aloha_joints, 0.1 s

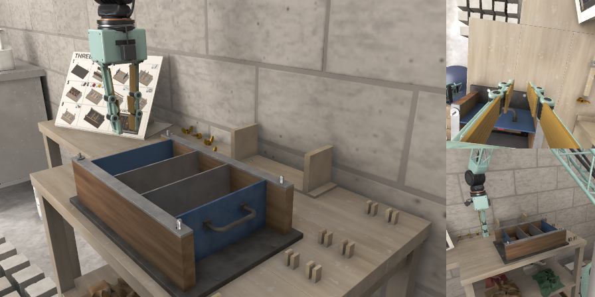R joints -22 37 106 0 39 -63, 714 273 146, -2 -1 -100, 99 -10 -2, 34. Torso joints 159. Base. Camera 164 -610 448, 68 65 -35, 69 -73 -2
[-0.379, 0.641, 1.850, 0.002, 0.676, -1.094, 0.19, 0.159, 0.000, 0.000, 0.000]

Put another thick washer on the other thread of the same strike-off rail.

[-0.382, 0.709, 1.733, 0.003, 0.702, -1.092, 0.20, 0.159, 0.000, 0.000, 0.000]
